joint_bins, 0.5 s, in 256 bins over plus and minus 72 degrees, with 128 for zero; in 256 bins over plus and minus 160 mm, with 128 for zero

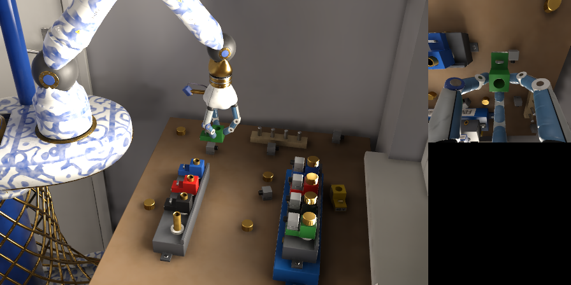R joints 10 30 12 115 -9 37 -34, 472 2 930, -1 1 -100, 75 66 0, 28, tips 0 -26 146, 21 13 145, -14 8 145. Torso joints 586. Base. Camera 301 -1218 1758, 10 81 -58, 99 -13 0

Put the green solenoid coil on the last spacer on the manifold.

158 115 127 137 131 132 93 25 128 128 128 128 127 129 128 128 128 128 128 128 128
